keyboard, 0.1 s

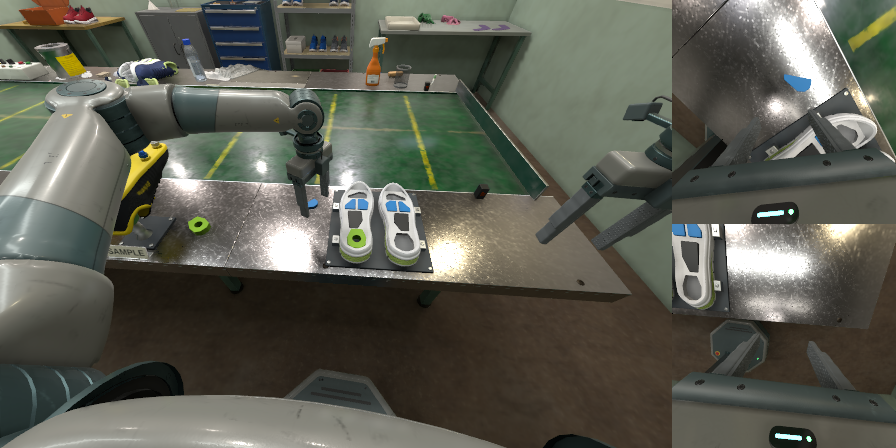R 441 336 249, 0 100 0, 99 0 -14, 88. L -62 460 475, 1 100 1, 53 -1 85, 89. Base. Head 8 49. Camera 543, 0 76 65, 100 0 0

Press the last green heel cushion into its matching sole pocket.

L> a28 s2 q6
